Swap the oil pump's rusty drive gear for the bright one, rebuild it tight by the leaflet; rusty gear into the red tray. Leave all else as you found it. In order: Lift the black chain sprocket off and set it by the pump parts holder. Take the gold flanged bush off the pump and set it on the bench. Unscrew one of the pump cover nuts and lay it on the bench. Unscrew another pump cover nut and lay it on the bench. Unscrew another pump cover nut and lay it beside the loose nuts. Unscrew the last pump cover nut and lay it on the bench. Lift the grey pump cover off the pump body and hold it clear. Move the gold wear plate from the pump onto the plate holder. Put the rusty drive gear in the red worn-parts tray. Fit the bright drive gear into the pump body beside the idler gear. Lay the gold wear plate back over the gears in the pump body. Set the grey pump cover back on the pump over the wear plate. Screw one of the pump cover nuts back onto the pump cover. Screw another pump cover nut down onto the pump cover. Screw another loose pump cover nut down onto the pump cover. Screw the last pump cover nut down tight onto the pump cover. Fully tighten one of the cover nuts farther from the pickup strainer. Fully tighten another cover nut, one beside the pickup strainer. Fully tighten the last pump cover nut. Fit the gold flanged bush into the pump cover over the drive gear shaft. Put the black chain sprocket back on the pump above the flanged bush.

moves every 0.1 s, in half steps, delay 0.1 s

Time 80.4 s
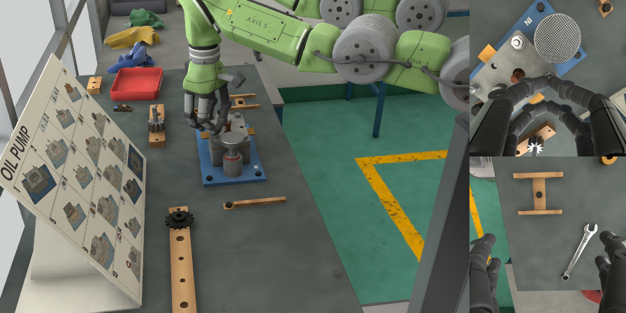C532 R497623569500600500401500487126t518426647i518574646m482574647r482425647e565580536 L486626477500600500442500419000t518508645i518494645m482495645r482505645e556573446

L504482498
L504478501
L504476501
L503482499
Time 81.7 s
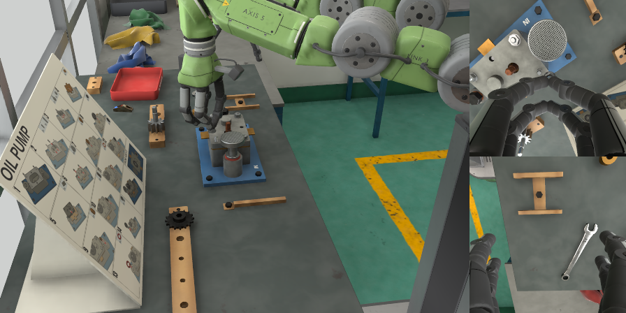C532 R497623569500600500401500487126t518426647i518574646m482574647r482425647e565580536 L483621471500600500457501410000t518508645i518494645m482495645r482505645e554569443

L462502421499444502500
L462506421500444500500
L464510425500446500500
L471524439500454500500
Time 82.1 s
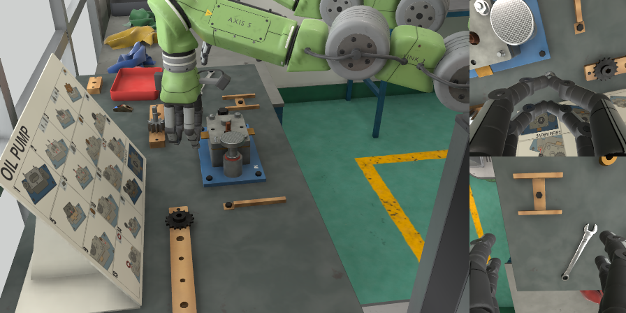C532 R497623569500600500401500487126t518426647i518574646m482574647r482425647e565580536 L475622456501600500491500400000t518508645i518494645m482495645r482505645e550568439

L480542455499466502500
L491562474499482502500
L499574487501492503500
L502572497
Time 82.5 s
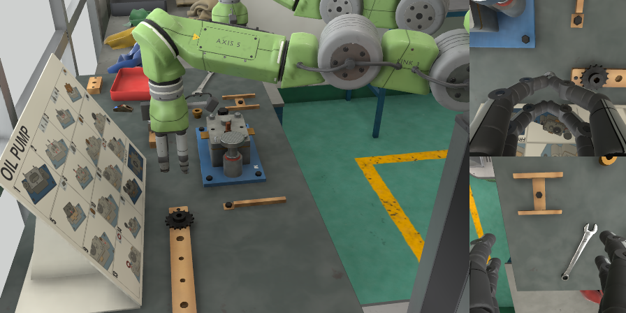C532 R497623569500600500401500487126t518426647i518574646m482574647r482425647e565580536 L471633448501600500513500401000t518508645i518494645m482495645r482505645e547570435

L504564498
L503544499
L503528499t500481489i500529481
L503512499t500486492i500522486m500523486r500477485
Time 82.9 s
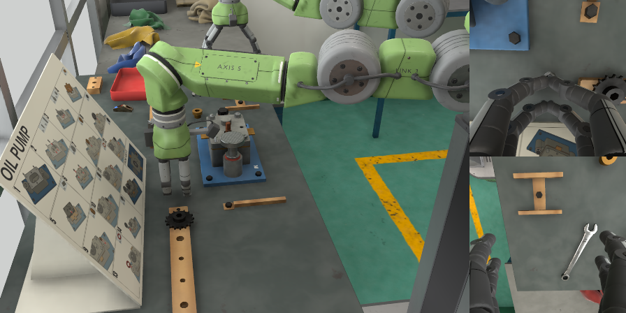C532 R497623569500600500401500487126t518426647i518574646m482574647r482425647e565580536 L471645448500600500513500401000t518508645i518494645m482495645r482505645e547576434

Lt500498498i500506496m500505496r500495495
Lt500510502i500490501m500489501r500511501
Lt500512502i500486502m500486502r500514502
Lt500512502i500485502r500513502
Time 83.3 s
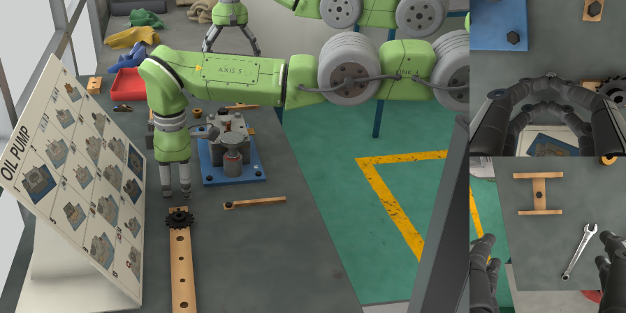C532 R497623569500600500401500487126t518426647i518574646m482574647r482425647e565580536 L471646448500600500513500401004t518512645i518492644m482491645r482509645e547577434

Lt500506501i500492501
Lt500501500
hold
Lm500499500
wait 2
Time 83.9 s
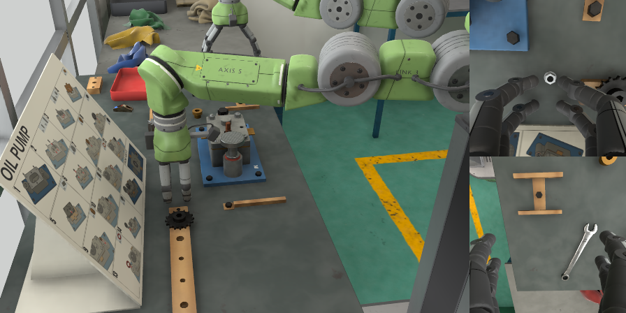C532 R497623569500600500401500487126t518426647i518574646m482574647r482425647e565580536 L471646448500600500513500401023t518520646i518481646m482481647r482520646e547577434

Re497498501 L504488498e497502501
L505476496500502500500t500498500i500502500m500503500r500497500e500496500
L504470498500508500500i500503500m500505499r500496499e499492502
L504470501500516500500t500490496i500514495m500516494r500485494
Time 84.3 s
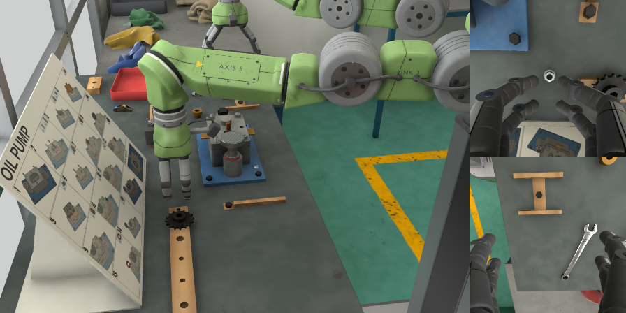C532 R497623569500600500401500487126t518426647i518574646m482574647r482425647e565579536 L471642448500600500511500401020t518518646i518482646m482483647r482518646e547576434

L505456503500530500500t500499500i500501500m500501500r500499500
L504438505500544500500t500492497i500511496m500511496r500489496
L507426512500556500500t500503502i500495503m500493503r500506503
L511426519500564500500t500498499i500504499m500504499r500496499
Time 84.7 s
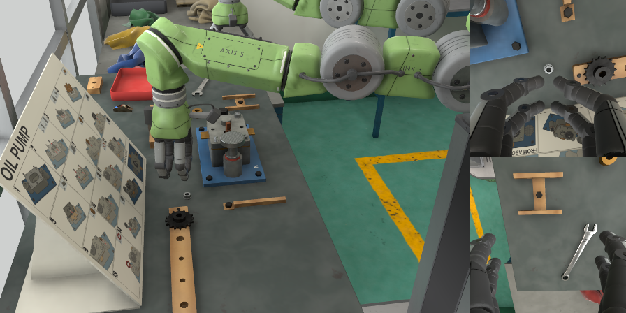C532 R497623569500600500401500487126t518426647i518574646m482574647r482425647e565579536 L471633449499600500486500401007t518513644i518489644m482491644r482510644e548574435

L521438533500568500500t500504502i500494503m500493503r500507503
L529456546500568500500
L538476562502566501500r500505502
L546490572503564502500
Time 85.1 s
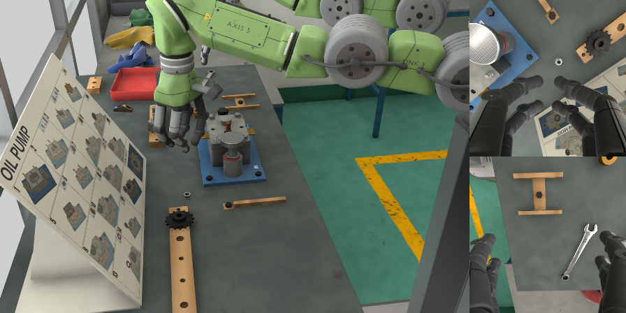C532 R497623569500600500401500487126t518426647i518574646m482574647r482425647e565579536 L476621458499600500441500419014t518515646i518486646m482486646r482515646e550571438

L549498577503564502500
L551500578503564502500m500499500
L549498577504564501500
L549500577504564501500
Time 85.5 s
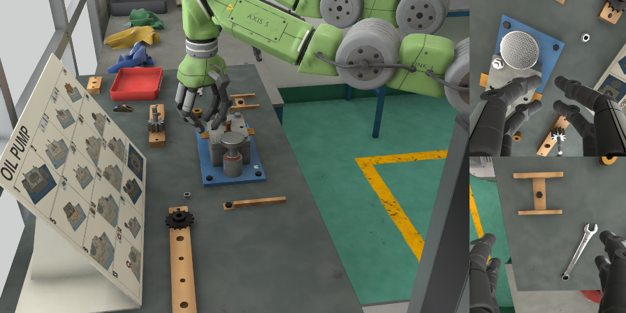C532 R497623569500600500401500487126t518426647i518574646m482574647r482425647e565579536 L485621475497600503410499456015t518516646i518485647m482484647r482516647e557574443

L547498577504562501500
L549500577506564499500
L548498576506562499500
L547500573506560499500
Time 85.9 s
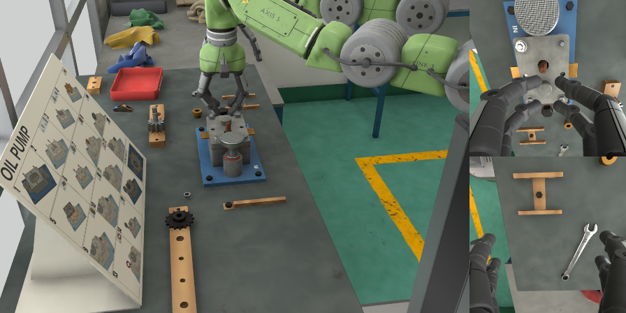C532 R497623569500600500401500487126t518426647i518574646m482574647r482425647e565579536 L497621494500600508400500507015t518516646i518485647m482484647r482516647e561576451

L539506560503550499500
L531514547503540499500
L520518528503524499500
L511520512503512499500
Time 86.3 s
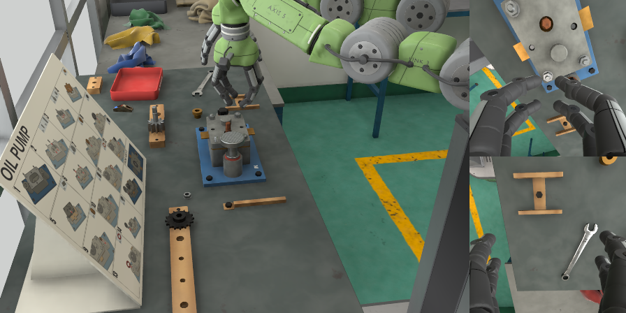C532 R497623569500600500401500487126t518426647i518574646m482574647r482425647e565579536 L503623505503600509407500536015t518516646i518485647m482484647r482516647e562578455

L506514502
hold
Le493506503
L503498499500500500500
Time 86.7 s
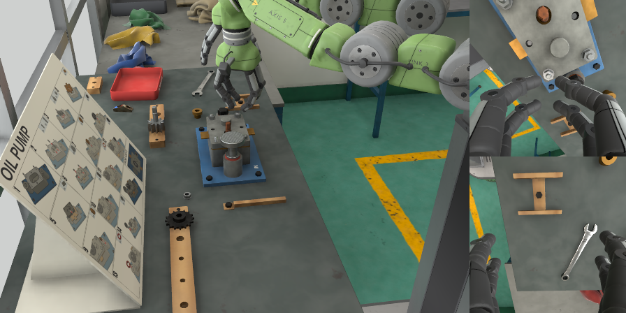C532 R497623569500600500401500487126t518426647i518574646m482574647r482425647e565579536 L503625505504600509408500538015t518516646i518485647m482484647r482516647e563579455

hold
hold
L502502497
L502506497
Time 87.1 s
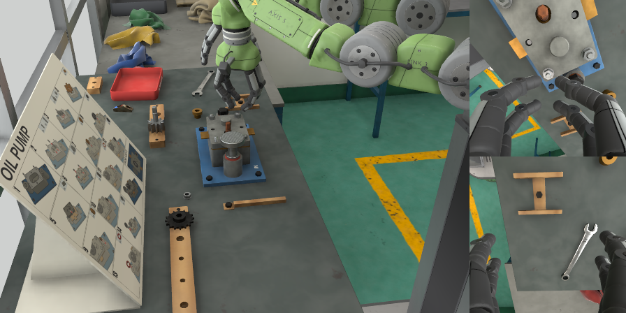C532 R497623569500600500401500487126t518426647i518574646m482574647r482425647e565579536 L503625505504600509408500538015t518516646i518485647m482484647r482516647e562579456

L502512497
L502514497
L502514497
L503512499
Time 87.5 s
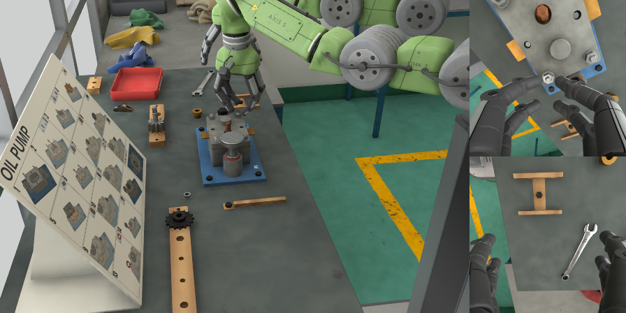C532 R497623569500600500401500487126t518426647i518574646m482574647r482425647e565579536 L503628505504600509408500538015t518516646i518485647m482484647r482516647e563581455

L503506499
hold
Lt500498500i500503500m500503500r500497500
Lt500496500i500505500m500505500r500495500
Lt500496500m500505500
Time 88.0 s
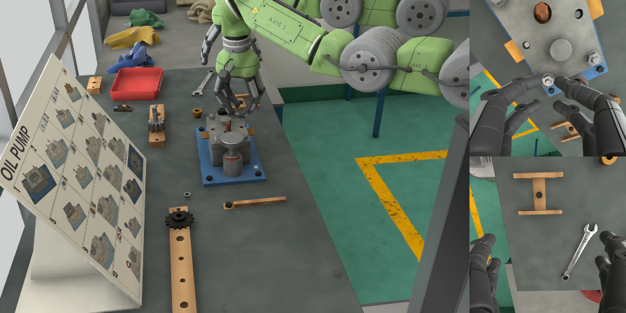C532 R497623569500600500401500487126t518426647i518574646m482574647r482425647e565579536 L503629505504600509408500538014t518515646i518485647m482485647r482515647e563581455

Lt500496500i500505500m500506500r500495500
Lt500501500i500500499m500506500r500495500
Lm500506500r500495500
Lm500505500r500495500
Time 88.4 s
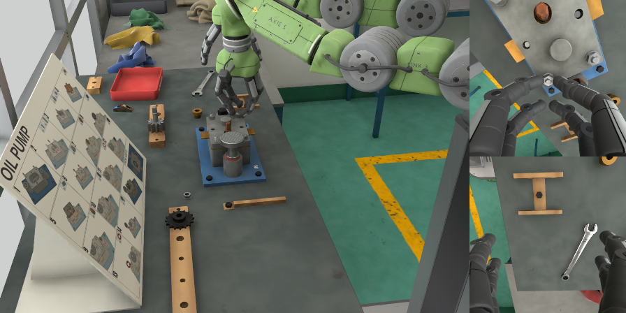C532 R497623569500600500401500487126t518426647i518574646m482574647r482425647e565579536 L503629505504600509408500538011t518514647i518487646m482492647r482508647e563581455

Lt500494498i500509497m500507496r500493497
Lt500483493i500524489m500522487r500479488
Lt500474486i500536478m500534475r500467476
Lt500473484i500538475m500536473r500464473
Lt500481489i500533479m500534476r500467476
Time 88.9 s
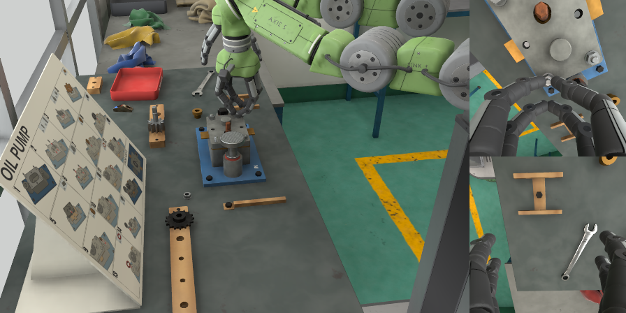C532 R497623569500600500401500487126t518426647i518574646m482574647r482425647e565579536 L503629505504600509408500538000t518506644i518492644m482495645r482505645e563581455

Lt500480488i500533478m500534475r500466476
Lt500480487i500534477m500535474r500466475
hold
L501504498500496500500
L498504499500474500500
L496504499502450501500
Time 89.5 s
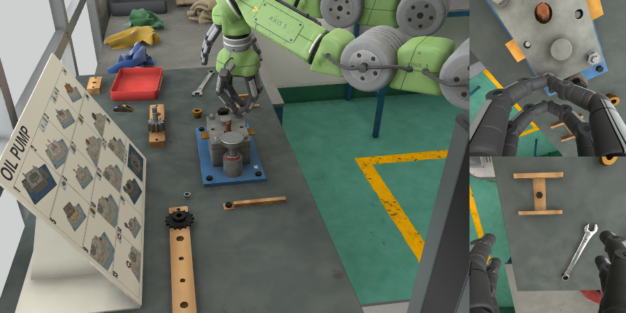C532 R497623569500600500401500487126t518426647i518574646m482574647r482425647e565579536 L503629505504600509407500537000t518506644i518492645m482496645r482505645e563581456

L494504498503436499500
L492504497501434498500
L492504497500434500500
L493504496500434500500e503504499
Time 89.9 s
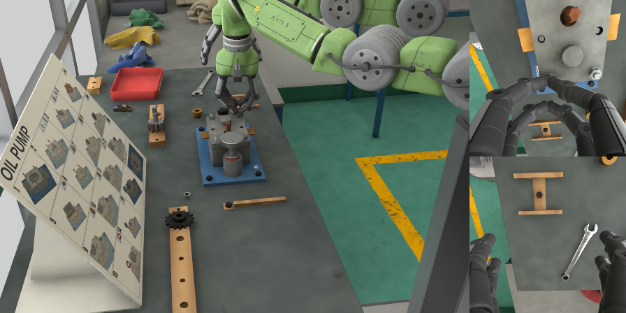C532 R497623569500600500401500487126t518426647i518574646m482574647r482425647e565579536 L502629506500599510400500497000t518506644i518492645m482496645r482505645e563580455

L494504494500432500500
L493504493500432500500
L494504491500432500500
L496504492500434500500
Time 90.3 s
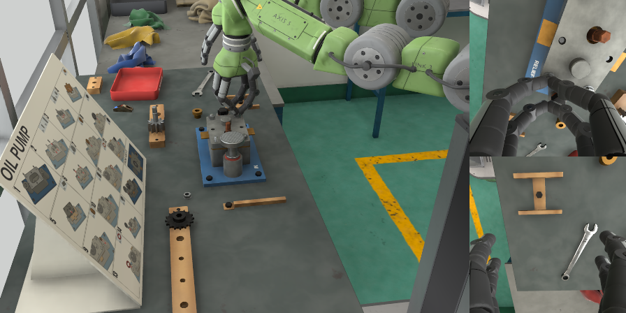C532 R497623569500600500401500487126t518426647i518574646m482574647r482425647e565579536 L499629505495600508416500445000t518507644i518492645m482496645r482505645e564579455

L497504491500434500500
L498504489500432500500
L498504489500432500500
L501504488500434500500
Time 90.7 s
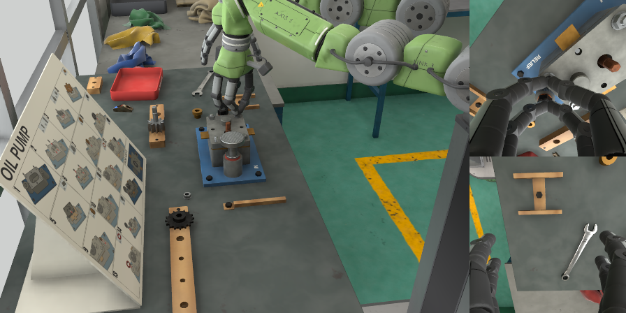C532 R497623569500600500401500487126t518426647i518574646m482574647r482425647e565579536 L498629504492600505446500416000t518507644i518492645m482496645r482505645e565578455

L501504488500434500500
L503504488500438500500t500479487m500534475
L504502491500460500500t500485492i500526485m500526484r500475484
L503500495t500498499i500508496m500507496r500493496
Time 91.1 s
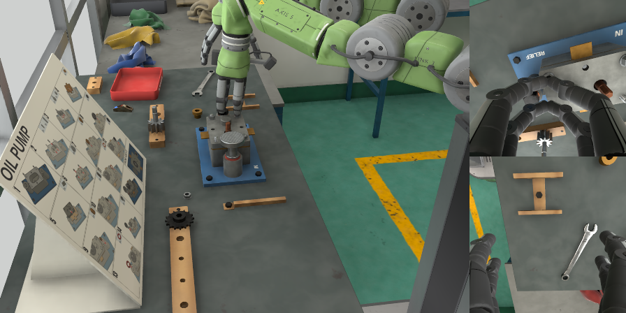C532 R497623569500600500401500487126t518426647i518574646m482574647r482425647e565579536 L497629502490600501494500400000t518507644i518492645m482496645r482505645e565575455

L505498496t500507502i500495501m500492501r500508501
L504496498499510502500t500508503i500492502m500490501r500509501
L505496503499552502500t500509503i500491502
L506496509500594500500t500507502i500494502
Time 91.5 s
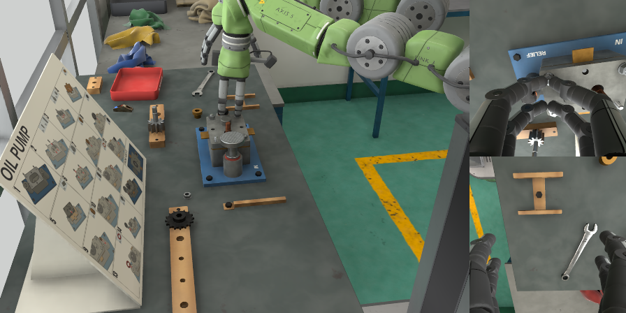C532 R497623569500600500401500487126t518426647i518574646m482574647r482425647e565579536 L497628502490600500494500400004t518511645i518490645m482491646r482510646e565575455

L509498511500614500500t500501501i500499501
L510498510500618500500t500499500
L513498509500618500500
L515496506502618501500t500498499i500502499m500501500r500499500
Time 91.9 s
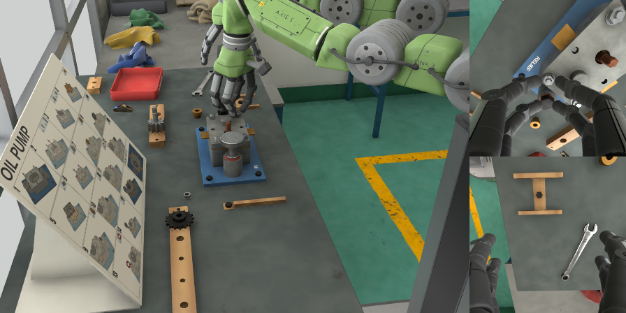C532 R497623569500600500401500487126t518426647i518574646m482574647r482425647e565579536 L499628504494600507420500440014t518515647i518485647m482485646r482514646e564579455

L518498502500618500500t500495499i500506498m500505499r500495499
L518500498500618500500t500497500i500503500m500501501r500498501
L518500495500620500500t500495500i500504500m500504500r500496500
L516502494500610500500t500496501i500503501m500504501r500496501
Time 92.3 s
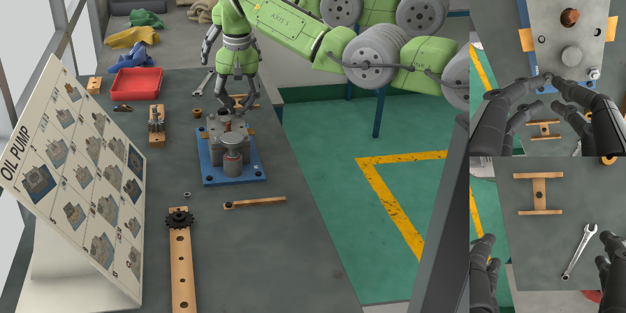C532 R497623569500600500401500487126t518426647i518574646m482574647r482425647e565579536 L502628505501600510401500512006t518511646i518489646m482488646r482512646e563580455

L511500495500570500500t500501500i500505500m500505500r500495500
Lt500502500i500500499m500505500r500495500
Lt500497499i500503499m500502499r500498499
Lt500491497i500510496m500508496r500492496
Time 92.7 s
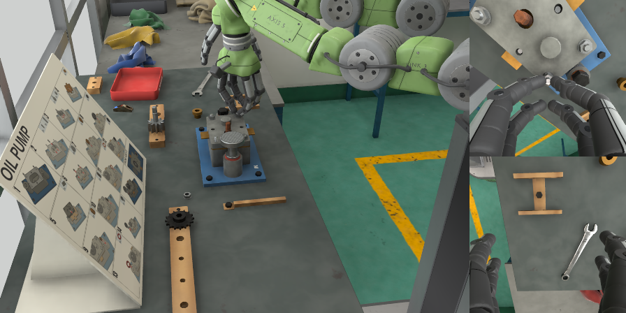C532 R497623569500600500401500487126t518426647i518574646m482574647r482425647e565579536 L504628505506600508421500561005t518511647i518490647m482492647r482508647e562581456

hold
L502500497501500498500
hold
L501502498500496500500
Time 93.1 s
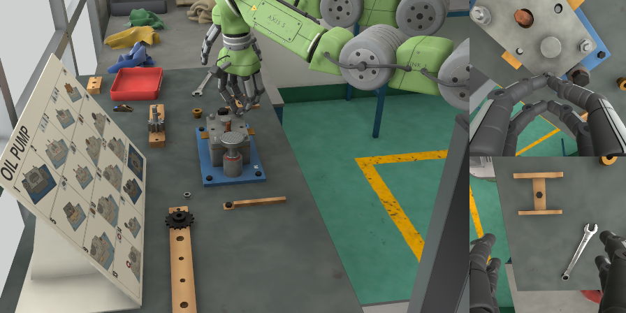C532 R497623569500600500401500487126t518426647i518574646m482574647r482425647e565579536 L504628505506600508421500561000t518506646i518492646m482494646r482506646e562581456

L500502500500468500500
L493502503500424500500
L489502502500394500500t500495498i500509496m500507497r500492497
L488502499500382500500i500510495m500509496r500491496
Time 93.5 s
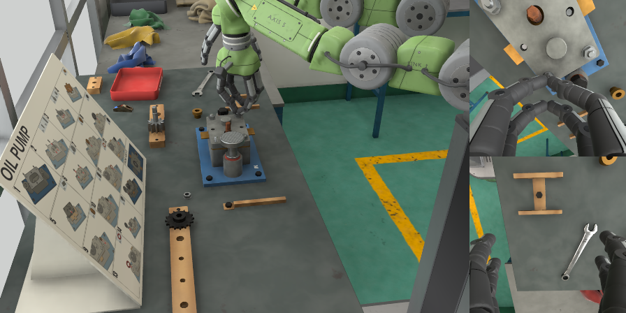C532 R497623569500600500401500487126t518426647i518574646m482574647r482425647e565579536 L503628505504600509408500539000t518506645i518492646m482494646r482506646e563580455

L488502497500378500500t500494497i500512494m500510495r500490495
L487502494500378500500t500493497i500513494m500511495r500489495
L490502490500380500500t500492496i500514493m500513494r500488494
L492502487502380501500t500491495i500515492m500514493r500487493
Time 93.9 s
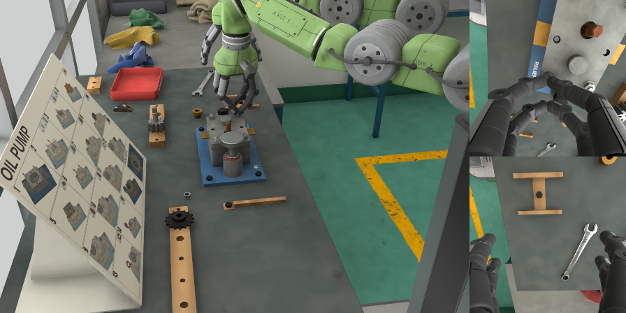C532 R497623569500600500401500487126t518426647i518574646m482574647r482425647e565579536 L500628505496600509410500456000t518506645i518492646m482494645r482505645e564578455

L494502484500378500500t500490496i500517492m500515493r500485493
L497502483500378500500t500489495i500518491m500516492r500484492
L500502486500406500500t501490496i500516492m500514493r500486493
Lt500497498i500508496m500506497r500494497
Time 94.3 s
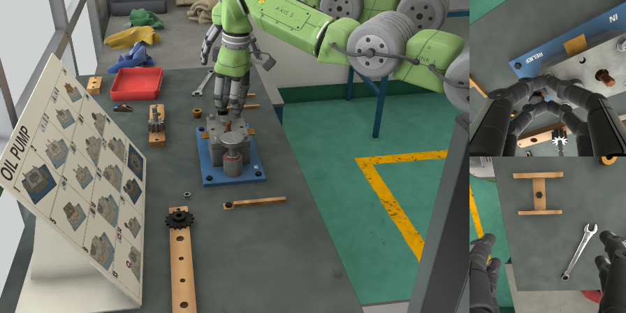C532 R497623569500600500401500487126t518426647i518574646m482574647r482425647e565579536 L497628502491600502476500403000t518506646i518492646m482494645r482505645e565574455

L504500501500516500500t500504500i500499499m500497500r500503500
L507500507499572502500t500506501i500496500m500494501r500507501
L508500510499604502500t500506501r500506501
L510498510500616500500t501505501i500496501
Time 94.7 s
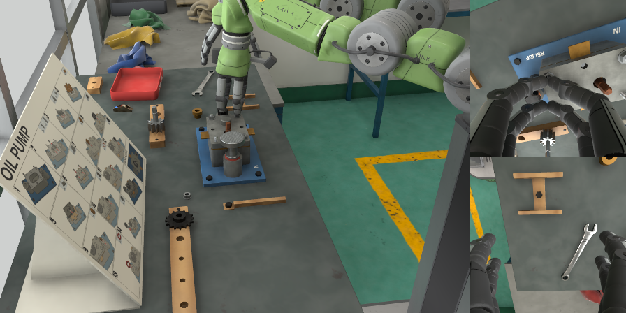C532 R497623569500600500401500487126t518426647i518574646m482574647r482425647e565579536 L498628503491600503462500408003t518510646i518491646m482491646r482509646e565575455

L512498508500618500500t501504501
L514498507502620501500t500501500
L517500504502618501500t500499500
L517498500500618500500
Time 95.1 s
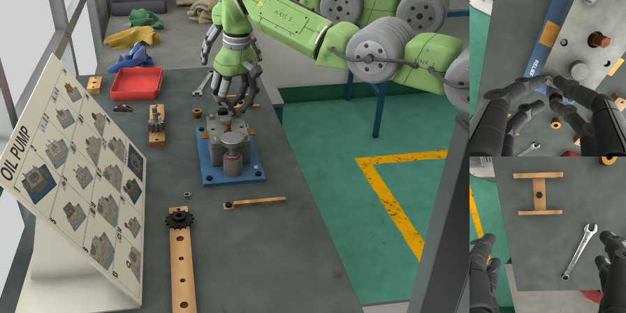C532 R497623569500600500401500487126t518426647i518574646m482574647r482425647e565579536 L500628505496600509409500460010t519514647i518488646m482489646r482512646e565577455

L518498498500618500500t500495500i500505500m500504500r500496500
L518500495500618500500
L514502493500594500500t500495500m500504500r500495500
L509500494500550500500t500501500i500499500m500504500r500495500
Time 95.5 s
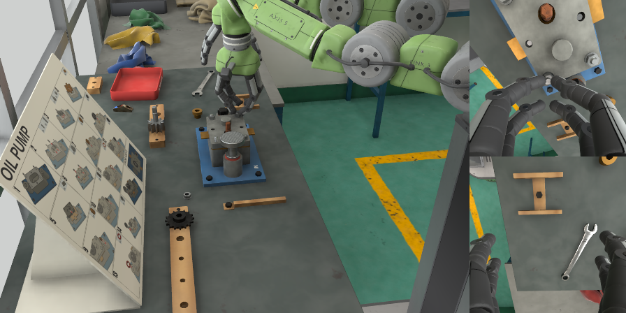C532 R497623569500600500401500487126t518426647i518574646m482574647r482425647e565579536 L503628505504600509410500543004t519510647i518490647m482491646r482510647e563579455

Lt500499500i500502499m500501500r500499500
L501502498500496500500t500494497i500510496m500508496r500493496
L497500501500466500500t500492497i500511496m500509496r500492496
L493500503500422500500t500494498i500509497m500507497
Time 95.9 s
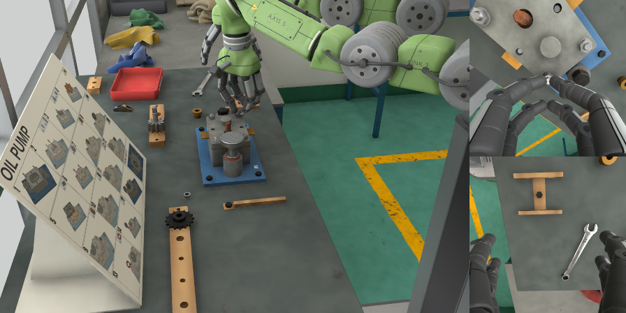C532 R497623569500600500401500487126t518426647i518574646m482574647r482425647e565579536 L504628505506600508421500561001t519508646i518491646m482493646r482507646e563579455

L489502502500392500500i500509497m500507497
L487502501500382500500t500495498i500510496m500508496r500492496
L488502497500380500500i500511495m500509496r500490496
L487502494502380501500t500493497i500513494m500511495r500489495
